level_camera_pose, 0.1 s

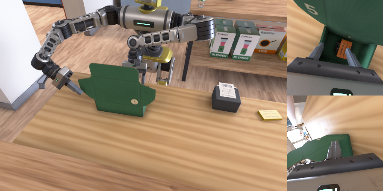R -298 573 636, 73 65 -23, -61 76 20, 0. L -46 578 679, -5 92 -39, -100 -2 9, 70. Base. Camera 711, 0 68 73, 100 0 0
R426643409573565477439576520000 L488644420495592461400498509070 B500500500

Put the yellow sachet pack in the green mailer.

L501645418498592462400497497070
